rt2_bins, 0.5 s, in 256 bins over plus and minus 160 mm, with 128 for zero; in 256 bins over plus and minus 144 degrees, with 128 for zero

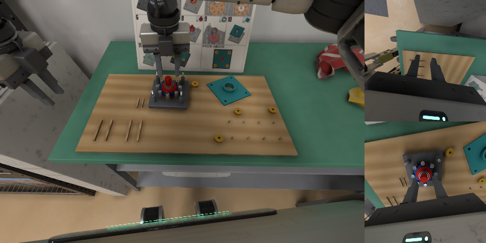R 479 -7 108, 0 0 -100, -4 -100 0, 37. L 398 276 127, 0 0 -100, 97 -25 0, 28. Base. Head -6 56. Camera 111 -7 391, 56 -6 -83, -11 -99 0

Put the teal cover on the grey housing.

0 130 59 118 128 128 128 126 128 128 128 128 128 128 192 128 128 128 128 128
